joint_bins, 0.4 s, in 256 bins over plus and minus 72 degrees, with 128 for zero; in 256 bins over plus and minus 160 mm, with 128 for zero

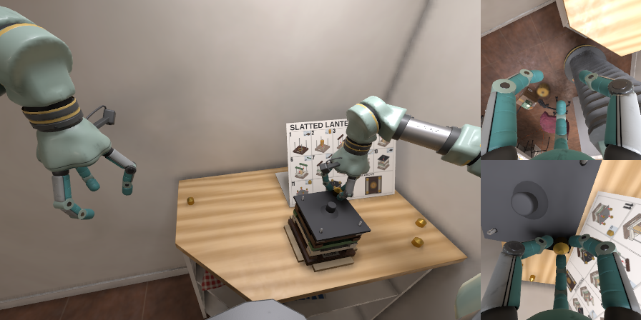R joints 92 78 -91 106 -125 111 -161, 411 -465 152, 0 0 -100, 89 -46 0, 30, tips 0 -23 146, 20 12 146, -20 12 147. L joints 113 29 -90 103 -108 118 -55, 451 108 316, 0 0 -100, 0 -100 0, 63, tips 0 40 147, 35 -20 147, -35 -20 147. Torso joints 378. Base. Camera 106 -33 606, 74 -29 -61, -36 -93 0

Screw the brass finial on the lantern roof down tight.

128 128 128 128 128 128 128 13 128 131 127 124 125 126 133 125 126 128 128 128 128 128 128 128 114 128 128 128 128 128 128 128 128 128 128 128 128 128
